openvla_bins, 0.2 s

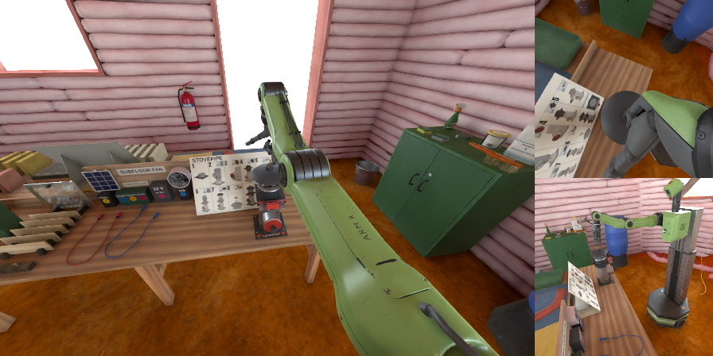R -24 -100 688, -62 54 57, 78 50 38, 38, tips 15 -12 123, 20 42 63, 5 40 64, -14 101 123. Base. Head -18 36. Camera 732, 0 -81 -59

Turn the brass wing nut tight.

134 121 135 127 189 186 102 128 128 128 128 128 128 128 128 128 129 130 126 128 128 128 128 128
